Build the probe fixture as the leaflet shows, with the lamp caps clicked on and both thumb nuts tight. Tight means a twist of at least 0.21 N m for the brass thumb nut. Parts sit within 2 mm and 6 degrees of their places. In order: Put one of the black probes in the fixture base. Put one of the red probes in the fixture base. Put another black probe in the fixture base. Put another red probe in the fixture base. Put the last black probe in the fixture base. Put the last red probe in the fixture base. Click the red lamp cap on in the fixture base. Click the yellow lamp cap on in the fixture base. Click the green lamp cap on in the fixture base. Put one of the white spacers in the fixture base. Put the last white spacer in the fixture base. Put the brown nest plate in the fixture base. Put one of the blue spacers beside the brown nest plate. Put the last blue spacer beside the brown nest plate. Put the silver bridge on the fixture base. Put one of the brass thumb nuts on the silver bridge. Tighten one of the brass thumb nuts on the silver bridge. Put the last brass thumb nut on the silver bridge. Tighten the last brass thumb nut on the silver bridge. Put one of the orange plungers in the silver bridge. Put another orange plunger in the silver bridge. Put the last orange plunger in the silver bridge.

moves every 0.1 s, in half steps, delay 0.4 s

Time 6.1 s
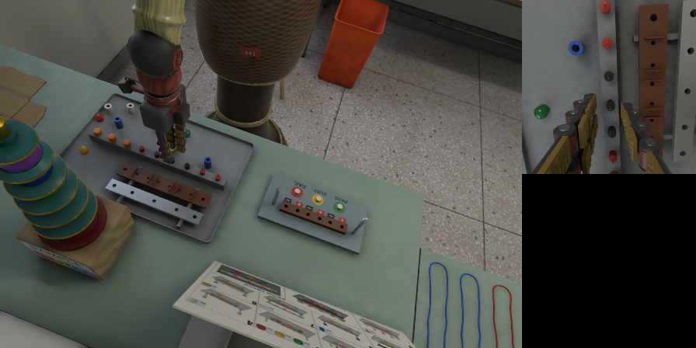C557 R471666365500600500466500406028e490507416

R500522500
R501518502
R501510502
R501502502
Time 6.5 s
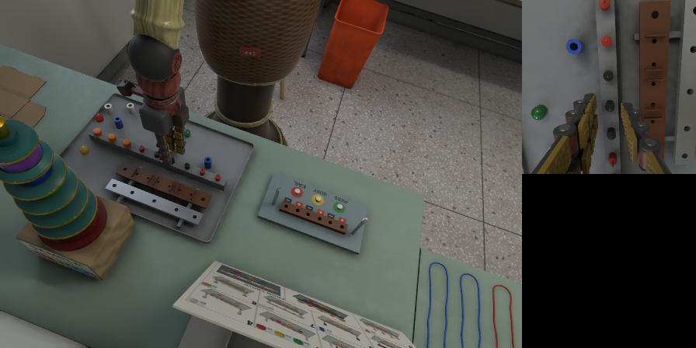C557 R471669365500600501466501406028e489508415

hold
hold
hold
R501498502500500500472
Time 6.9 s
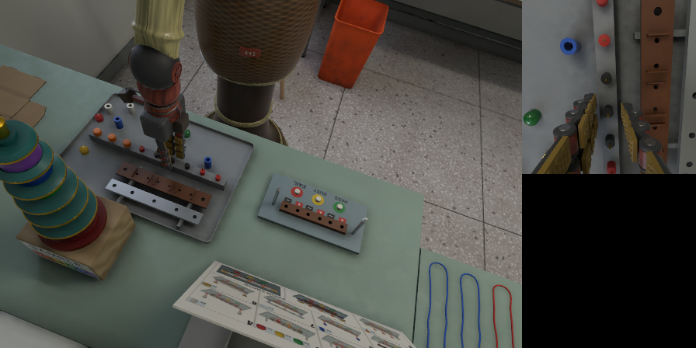C557 R471673365500600501466500406028e488512414

hold
hold
hold
hold
hold
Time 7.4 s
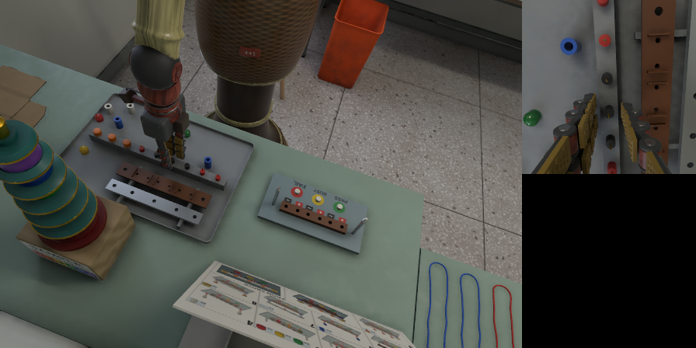C557 R471673365500600500466500406028e488512413

hold
hold
hold
R501496502
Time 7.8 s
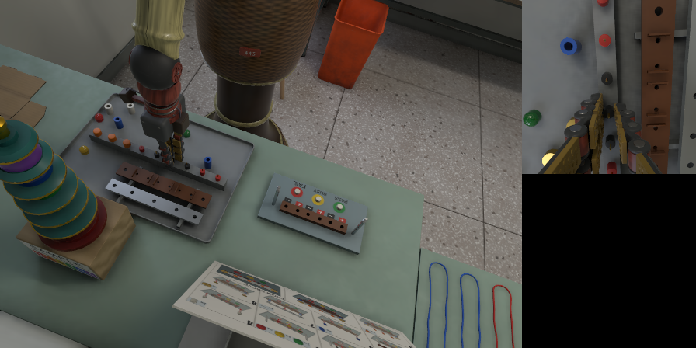C557 R471673365500600500466500406011e488512413

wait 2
R501478502
R503454501
R511430499
R520418496
